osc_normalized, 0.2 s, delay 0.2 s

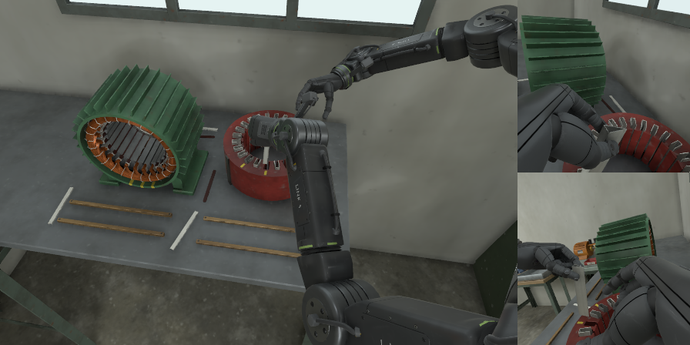R 571 -218 221, -31 82 -48, 86 45 22, 39, tips 13 4 105, 13 75 106, 5 37 63, -8 34 56, -18 33 50. L 609 -96 229, 28 -68 -68, -92 -38 0, 0, tips 13 -32 104, 14 -48 105, 6 -38 53, -9 -36 47, -18 -35 43. Base. Camera 248 386 742, 42 -52 -75, -78 -63 0

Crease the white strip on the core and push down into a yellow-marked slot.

[0.000, 0.000, 0.000, 0.000, 0.000, 0.000, 0.02, 0.000, 0.000, 0.000, 0.000, 0.000, 0.000, 0.000, 0.000, 0.000, 0.000, 0.000, 0.000, 0.000, 0.000, 0.000, 0.000, 0.000, 0.000, 0.000, 0.000, 0.000, 1.00, 0.005, -0.007, -0.003, 0.000, 0.000, 0.000, 0.000, 0.000, 0.000, 0.000, -0.001, 0.006, 0.000, 0.000, 0.000, 0.000, 0.000, 0.000]
